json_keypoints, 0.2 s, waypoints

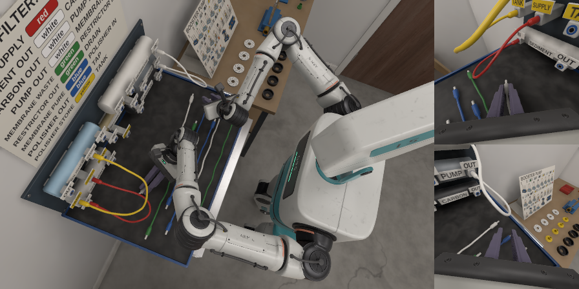R 493 -211 75, 50 -50 -71, -71 -71 0, 24. L 569 191 24, 34 62 -71, 88 -48 0, 12. Base. Camera 342 349 1030, 5 -38 -92, -93 -36 10
{"right": {"points": [433.4, -150.7, 159.5, 508.9, -195.3, 74.6, 477.9, -226.4, 74.8]}, "left": {"points": [528.6, 115.9, 109.1, 583.2, 183.1, 24.4, 554.7, 198.5, 24.5]}, "base": [0.0, 0.0, 0.000]}

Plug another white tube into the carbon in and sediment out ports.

{"right": {"points": [432.9, -150.6, 160.1, 508.4, -195.1, 75.2, 477.4, -226.3, 75.4]}, "left": {"points": [517.1, 120.5, 120.1, 574.4, 184.1, 35.4, 557.8, 195.9, 35.4]}, "base": [0.2, 0.0, 0.000]}
